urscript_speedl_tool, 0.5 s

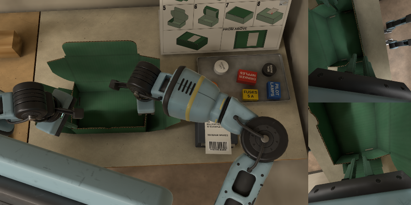R -39 905 313, -2 100 3, -6 -4 100, 20. L -243 853 246, 23 97 5, -40 15 -90, 20. Base. Camera 978, -1 94 33, 100 1 0

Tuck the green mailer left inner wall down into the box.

speedl(in_tool([0.000, 0.000, 0.000, 0.00, 0.00, 0.00]), a=5) # right
rq_move(207) # right
speedl(in_tool([-0.170, 0.017, -0.081, 0.17, 0.18, 1.59]), a=5) # left
rq_move(210) # left
set_base([0.000, 0.000, 0.000])
